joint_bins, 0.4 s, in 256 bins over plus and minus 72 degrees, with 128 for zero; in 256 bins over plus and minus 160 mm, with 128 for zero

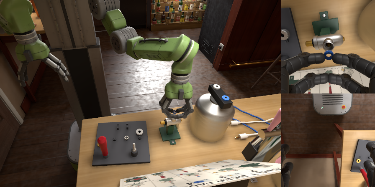R joints -31 -58 94 82 106 163 48, 314 -56 254, 0 0 -100, 0 100 0, 126, tips 18 -74 147, 18 74 147, -18 74 147, -18 -74 147. L joints 30 -3 39 74 52 -127 -85, 491 403 142, 19 -2 -98, 20 98 1, 10, tips 18 13 131, 18 -13 130, -18 -5 130, -18 6 130. Torso joints 834. Base. Camera 888 188 644, -73 15 -67, 20 98 0

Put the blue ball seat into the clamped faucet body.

128 129 126 129 129 127 129 255 128 128 128 128 128 128 128 128 128 128 128 128 128 127 128 124 123 136 123 0 128 128 128 128 128 128 128 128 128 128 128 128 131 128 128 128
